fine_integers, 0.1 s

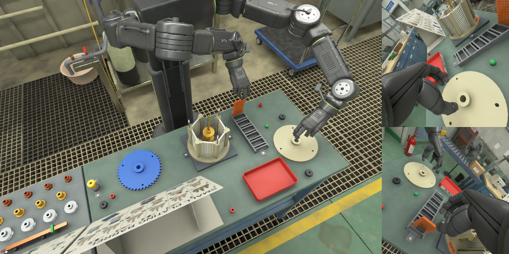R 359 135 157, 0 0 -100, 100 -4 0, 17, tips 12 24 104, 20 54 105, 5 54 105, -9 34 55, -18 32 50. L 590 270 92, 0 0 -100, -13 99 0, 45, tips 12 -10 104, 20 -68 105, 5 -69 105, -8 -34 55, -17 -33 50. Base. Camera 837 -281 824, -53 21 -82, 44 90 -6
35936,13510,15675,-22698,-21707,42,1703,1248,2448,10430,2017,5438,10496,536,5383,10516,-855,3370,5544,-1822,3248,4959,58984,27017,9177,1978,-31320,41,4545,1220,-1046,10437,1997,-6835,10513,511,-6868,10472,-794,-3361,5503,-1748,-3311,4981,0,0,0

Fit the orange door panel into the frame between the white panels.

35937,13561,15047,-22703,-21706,47,1679,1254,2434,10433,2016,5443,10494,534,5380,10514,-860,3363,5548,-1793,3229,4908,58992,26989,9187,1980,-31320,44,4531,1229,-1106,10435,1995,-6852,10514,507,-6874,10468,-796,-3355,5495,-1776,-3313,4965,7,20,2
